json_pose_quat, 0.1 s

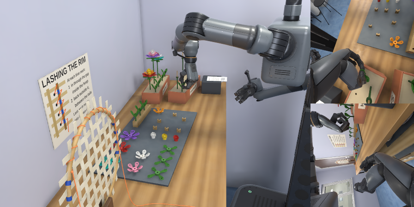R 217 -57 941, -34 83 44, 64 55 -53, 50, tips 17 13 124, 27 79 125, 6 80 125, -16 80 121. L 525 42 960, 54 -15 -82, 73 -39 56, 0, tips 17 -36 107, 24 -52 109, 6 -44 67, -13 -41 60. Base. Camera -25 1328 1491, 45 -79 -41, -88 -47 -5
{"right": {"position": [0.217, -0.057, 0.941], "rotation": [0.817, -0.417, -0.326, -0.228], "gripper": 0.050, "thumb": [0.017, 0.013, 0.124], "index": [0.027, 0.079, 0.125], "middle": [0.006, 0.080, 0.125], "ring": [-0.016, 0.080, 0.121]}, "left": {"position": [0.525, 0.042, 0.960], "rotation": [0.219, 0.811, 0.505, 0.199], "gripper": 0.000, "thumb": [0.017, -0.036, 0.107], "index": [0.024, -0.052, 0.109], "middle": [0.006, -0.044, 0.067], "ring": [-0.013, -0.041, 0.060]}, "base": [0.000, 0.000, 0.000]}

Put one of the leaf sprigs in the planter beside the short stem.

{"right": {"middle": [0.006, 0.081, 0.125]}, "left": {"position": [0.525, 0.042, 0.956], "thumb": [0.018, -0.040, 0.106], "index": [0.024, -0.049, 0.108]}}
